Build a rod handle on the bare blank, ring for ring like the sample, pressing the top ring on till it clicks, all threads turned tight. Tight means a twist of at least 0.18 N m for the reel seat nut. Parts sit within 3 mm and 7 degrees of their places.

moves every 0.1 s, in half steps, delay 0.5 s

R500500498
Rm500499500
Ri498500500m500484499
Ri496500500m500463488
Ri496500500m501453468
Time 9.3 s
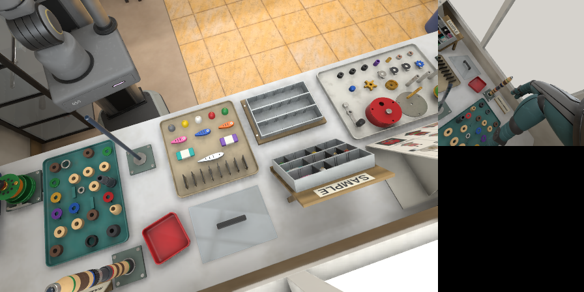C567 R396566291500600500547500412080t513490603i518589604m503590605e360550380

Ri497500500m502464463
Rm501484473
Rm501496488
Rm500499494
Rm500500496
R501504496502500498500m500500497
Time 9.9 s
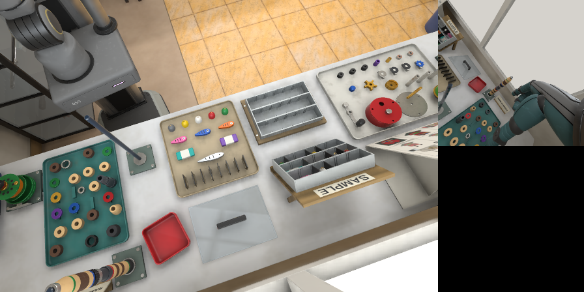C567 R396566290500600500547500412065t513490603i514589604m504545585e360550380

R507518486505498495500
R518544466513498485500
R529576441522496475500
R539612417528498464500
R543642398530504457500e538524403
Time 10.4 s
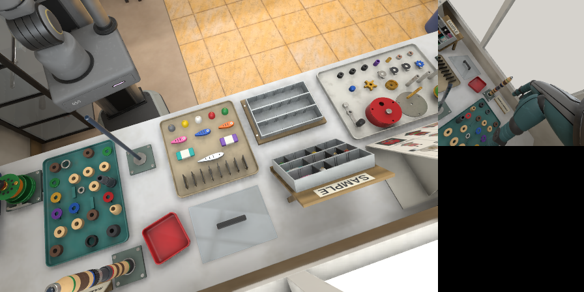C567 R396566290500600500547500412061t513489603i513589604m505537563e360550380

R538666382529514451500e548536391
R530682372525524452500e559550386
R510690367518534458500e563562388
R488688370509542466500e565570395
R468676378503546475500e564574410
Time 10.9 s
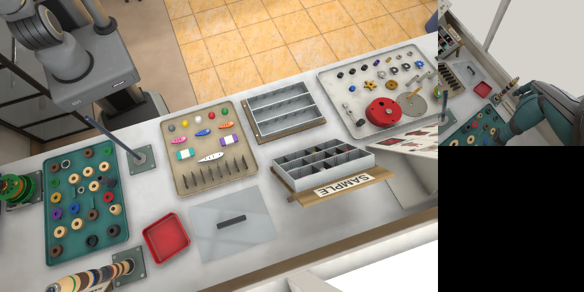C567 R402577282513599511549504413061t513489603i513589604m505537562e362551373

R455656395495546487500e559572427
R448628414493542495500e552566443
R453594436492534500500e539554462
R465560458492522502500e526536477
R479532478494512501500e514520489
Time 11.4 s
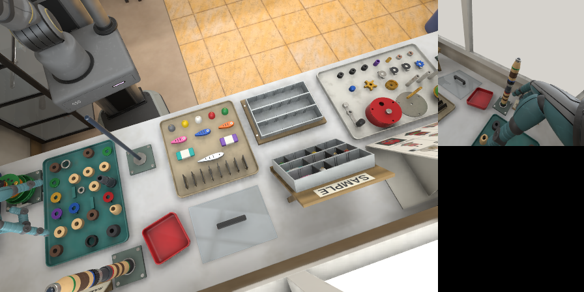C567 R406615256545587520532505405061t513489603i513589604m505537562e375563348

hold
hold
hold
hold
R507506505t500503501i500497501
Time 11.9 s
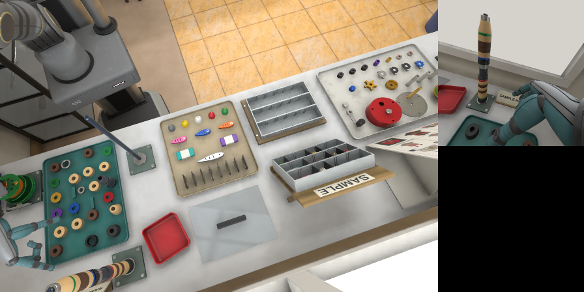C567 R398633243550586507512501401061t513489603i513589604m505537562e382572341

R516518509t500509501i500492501
R532538518t500511501i500489501
R544558528t500512500i500487500
R554572534t500511500i500488500
R556576536502502500500t500510500i500494500
R549564529i500495500
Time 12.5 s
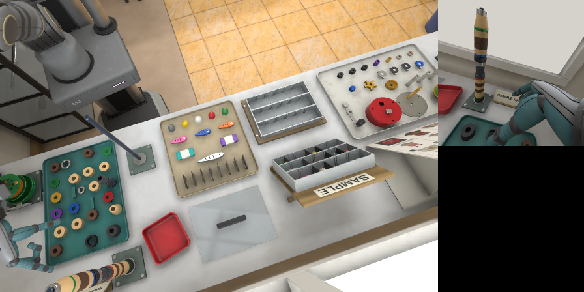C567 R398634243550587505511500401058t513491604i513587604m505537562e383573340

R537548521t500507500i500493500
R521528512t501522496i501476496m500500498
Rt500502500i500496500m501500500
Rt500495500i500506500m500500501
Rm500500501
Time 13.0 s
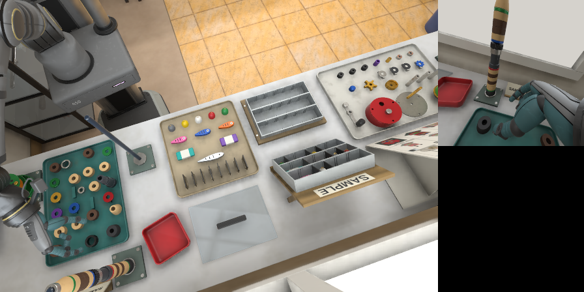C567 R407646248550586505511500401033t513508605i513571605m505537562e386573342

hold
hold
hold
hold
hold
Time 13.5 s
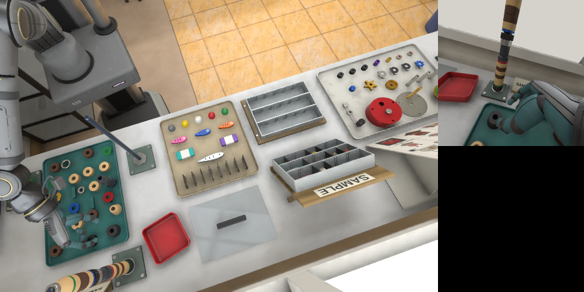C567 R411651251550586505510500401023t513515604i513564605m505537562e387574342

R502506500t500501500
R508514500t500506500i500495500m500500499
R516530501t500502500i500499500m499500500
R523542502t500506500i500494500m500500499
R523548502t500498500i500501500m500500501e518526488
R518546500498500500500
R512538500
R506530499t500503500i500498500
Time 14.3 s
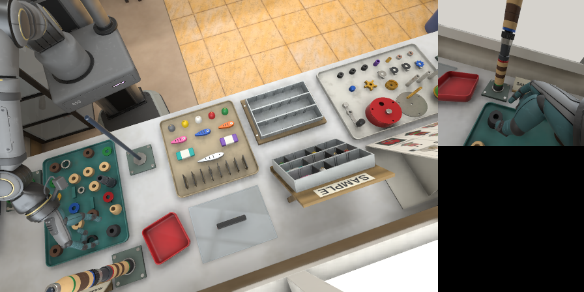C567 R411652251550587505510500401024t513514604i513565605m505537562e388574342

R502520500t500505500i500496500
R502512500
Rt500504500i500496500
R500500500t500504500
R500482500i500497500
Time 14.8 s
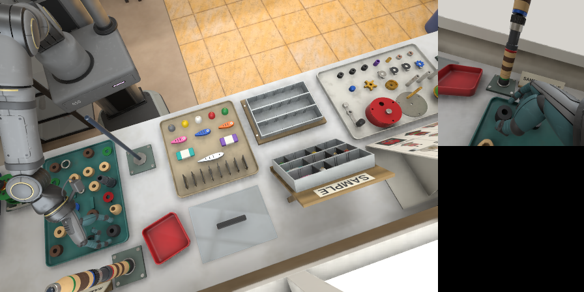C567 R415660251550587505510500401025t513513604i513565605m505537563e390578340

R498464502t500499500i500501500
R502438508500494500500t500505499i500495499m500500499
R502420518500488500500t501511498i501489498m500500497
R505400534500476500500t501516496i502484496
R507386547500468500500m500500497
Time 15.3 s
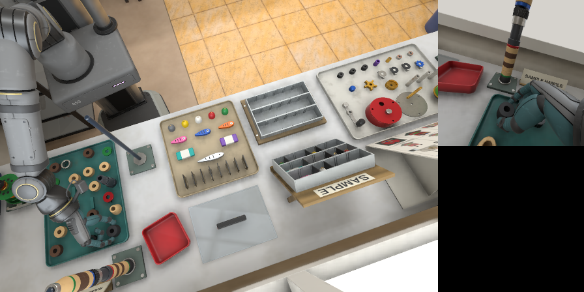C567 R415662251550587505510500401017t513519604i513560605m505537563e391580339

R510374559502462500500t501516496i501485496m500500497
R511368565502458502500i501485496e474444552
R511366567502456502500m500500497e474450552
R512364569500454500500e473456548
R512364569500454500500
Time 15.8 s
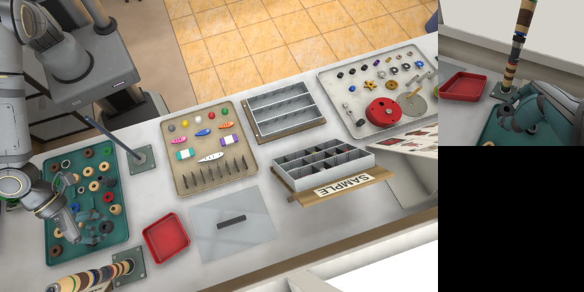C567 R416649254549587508517499402014t513521604i514558605m505537560e389574343

R512362569502454500500m500500498
R512362569502454500500
R512366569502456500500
R511378565500454500500m500501498
R510394563500456500500
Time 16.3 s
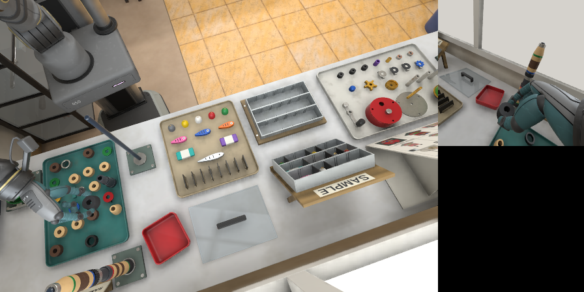C567 R418624267545587521544499410014t513521604i513558605m505537556e383563353

R512418573500466500500
R514442583
R515468585502490500500
R510488571
R505500546
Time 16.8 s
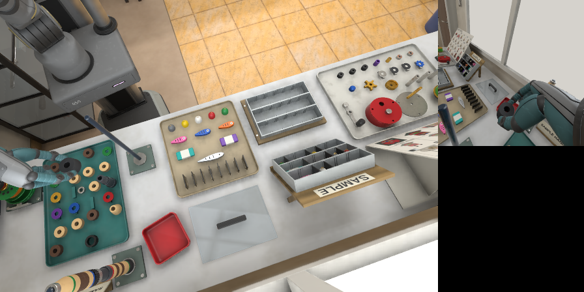C567 R420599280537587533568500427014t513521604i513558605m505537554e377557360

R503502524
hold
hold
hold
hold
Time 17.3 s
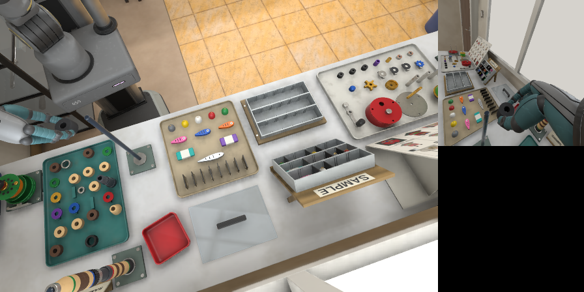C567 R422590295532587538576500436014t513521604i513558605m505538553e371553368

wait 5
R500498498
hold
hold
hold
R505502507
R511504516
R519506525
R522508528
R519514523
R513518514
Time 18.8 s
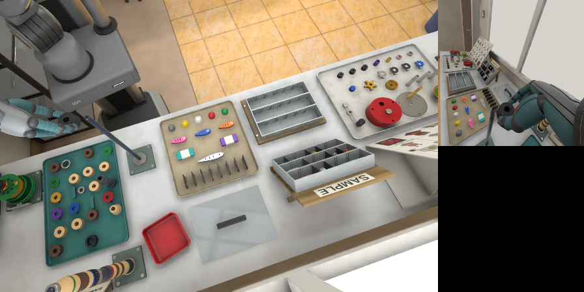C567 R423590297532587538577500436014t513521604i513558605m505538553e369552370

R505524505
R500532502
R500552498
R500574498t500515496
R500600498
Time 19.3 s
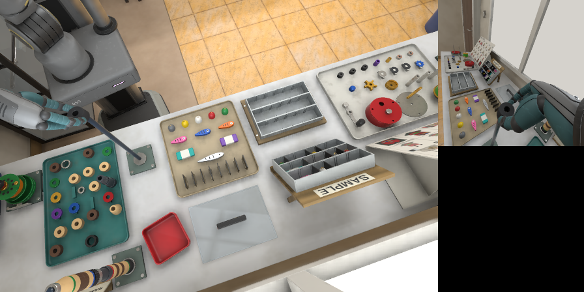C567 R426591301532587538577500436014t513521604i513558605m505538553e367551373

R498620498
R498634498
R498640498e545516471
R498642498e554522465
R497644496
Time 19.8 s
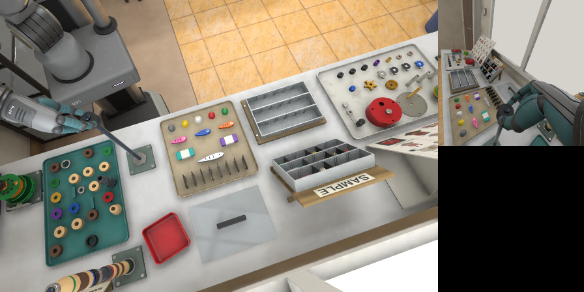C567 R427599302532587538577500436014t513521604i513558605m505538553e367551373

R498644498
R497642496
R497636496
R498624498
R498596498500502500500
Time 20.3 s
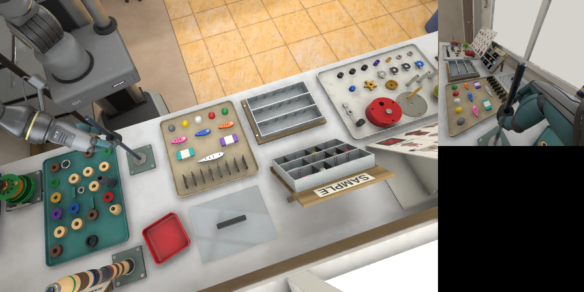C567 R427624302532586539577500436014t512521604i513558605m505538553e374553368

R498568498
R498540498
hold
R498508498
Rt500512497i502489497
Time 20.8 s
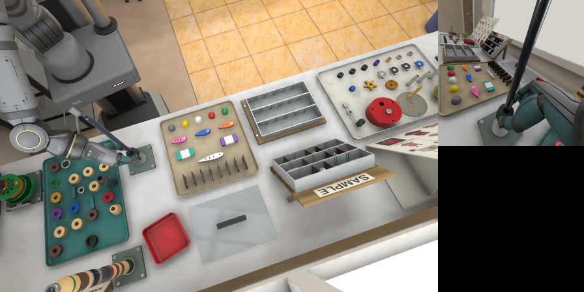C567 R427650302532586539577500436014t513521604i513558605m505538553e384561358

Rt500504499i501496499
R500502498t499499500i499500500
Rt499499500i499501500
Rt499498500i499501500
Rt499498500i500502500
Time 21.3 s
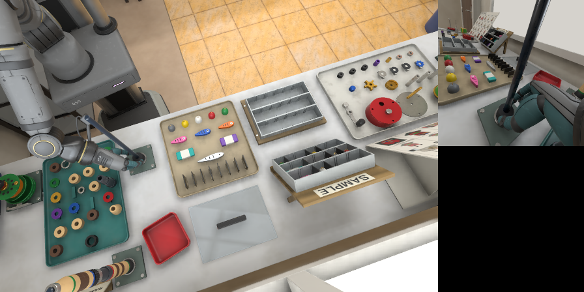C567 R427659302533586538576500436014t513521604i513558605m505538553e387565354

Rt499494500i500505500m500500501
Ri500505500m500499505
Rt500496500i500503500m500500505
R498498498t500499500m500500505
R489496488m500500505
R477488478t500504500i500498500m500499504
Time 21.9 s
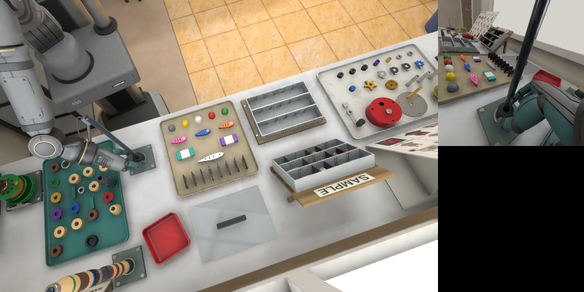C567 R427660302532586538576500435019t513518604i513561605m505538553e387565353

R455468466500502500500t500506500i500496500
R434446464500506500500i500496500e477484507
R415424470500510500500t500501500i500499500m500500501
R405418482500512500500t500505499i500495499m500501500
R403440503500514500500t500501500i500499500m500500501
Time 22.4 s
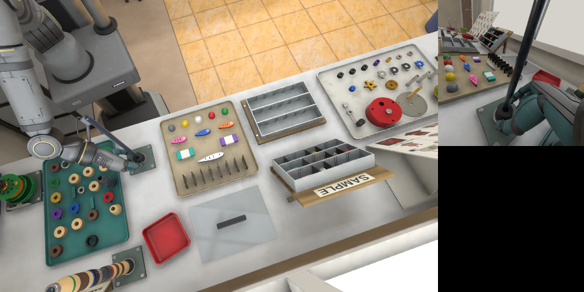C567 R426659301532586538576500435025t513513605i513565605m505537560e387565353

R407476523500514500500t500503499i500497500m500501500
R415524543500514500500t500509498i501492499m500500498
R425556554500514500500t500501500i500500501m500500501
R441564550t500497501i500502501m500500501
R457554541500508502500
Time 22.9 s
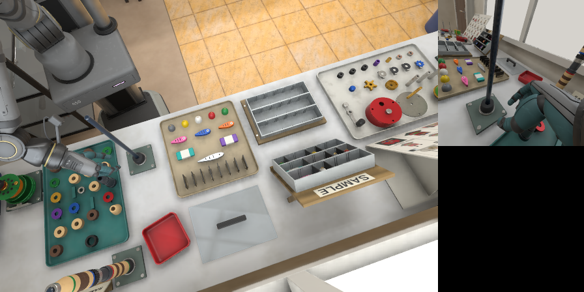C567 R412648296534587536573500432016t513520604i513560605m505537562e382561355

R476534525
R488518513
hold
hold
hold
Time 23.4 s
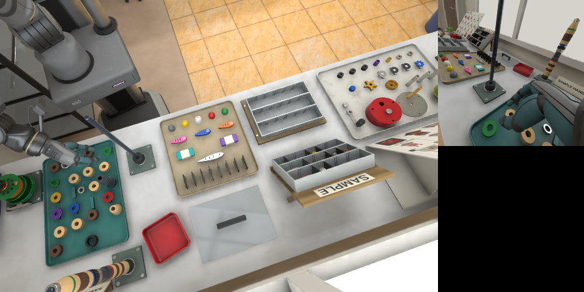C567 R397653303538587533567499425013t513522604i513559606m505537562e375558358

hold
R505504503
R509510506
R517520513
R522526516
R517528515
R512526510
